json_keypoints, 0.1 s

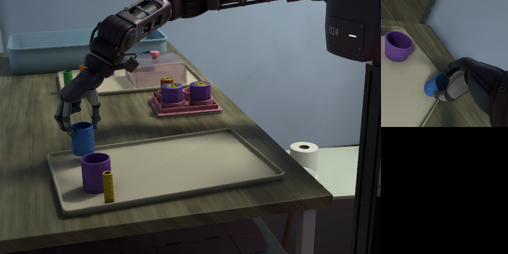R 661 -133 78, 0 -1 -100, 99 14 0, 38, tips 12 12 105, 20 63 106, 5 63 105, -8 34 53, -17 33 48. Base. Camera 899 965 475, -38 -86 -34, -91 41 -2
{"arm": {"points": [660.7, -132.4, 198.1, 631.8, -137.1, 78.1, 689.4, -129.1, 78.0], "thumb": [12.4, 12.5, 104.6], "index": [20.0, 63.4, 105.8], "middle": [5.2, 63.0, 105.2], "ring": [-8.1, 34.2, 52.7], "little": [-17.2, 32.8, 47.5]}, "base": [0.0, 0.0, 0.000]}

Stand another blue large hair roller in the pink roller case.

{"arm": {"points": [641.2, -179.6, 213.3, 619.5, -182.8, 93.3, 662.4, -177.6, 93.2], "thumb": [12.6, 22.4, 103.7], "index": [18.9, 56.3, 105.1], "middle": [5.2, 57.0, 104.1], "ring": [-8.1, 34.2, 50.7], "little": [-17.2, 32.8, 45.5]}, "base": [-0.1, 0.0, 0.000]}
